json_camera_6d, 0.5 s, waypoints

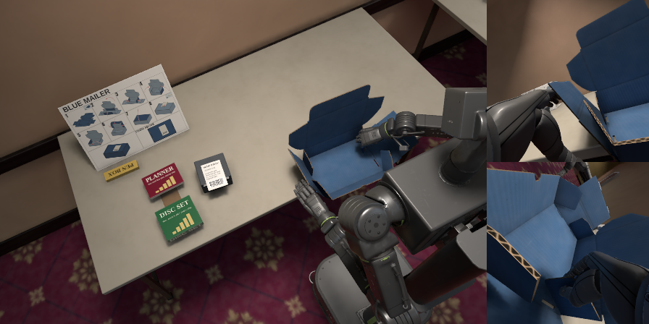R 469 -69 1500, 0 17 98, -98 20 -3, 0, tips 13 34 103, 18 44 106, 1 42 103, -10 42 101, -22 41 92. L 250 117 1383, -3 -25 97, 64 74 21, 81, tips 13 27 93, 17 -105 93, 3 -106 95, -11 -106 92, -25 -102 74. Base. Camera 2112, -9 -49 -87
{"right": {"position": [0.469, -0.069, 1.500], "rotation": [0.204, 0.964, -0.172, -0.979, 0.202, -0.031], "gripper": 0.000, "thumb": [0.013, 0.034, 0.103], "index": [0.018, 0.044, 0.106], "middle": [0.001, 0.042, 0.103], "ring": [-0.010, 0.042, 0.101], "little": [-0.022, 0.041, 0.092]}, "left": {"position": [0.250, 0.117, 1.383], "rotation": [0.764, -0.630, -0.141, 0.645, 0.735, 0.208], "gripper": 0.081, "thumb": [0.013, 0.027, 0.093], "index": [0.017, -0.105, 0.093], "middle": [0.003, -0.106, 0.095], "ring": [-0.011, -0.106, 0.092], "little": [-0.025, -0.102, 0.074]}, "base": [0.000, 0.000, 0.000]}

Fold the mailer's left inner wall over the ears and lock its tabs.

{"right": {"position": [0.470, -0.066, 1.504], "rotation": [0.202, 0.964, -0.175, -0.979, 0.200, -0.030], "gripper": 0.000, "thumb": [0.017, 0.063, 0.086], "index": [0.016, 0.024, 0.095], "middle": [0.004, 0.034, 0.100], "ring": [-0.010, 0.038, 0.100], "little": [-0.022, 0.039, 0.091]}, "left": {"position": [0.262, 0.112, 1.381], "rotation": [0.793, -0.583, -0.175, 0.609, 0.761, 0.223], "gripper": 0.081, "thumb": [0.013, 0.026, 0.094], "index": [0.018, -0.104, 0.094], "middle": [0.003, -0.105, 0.095], "ring": [-0.011, -0.105, 0.093], "little": [-0.025, -0.101, 0.075]}, "base": [-0.001, 0.001, 0.001]}
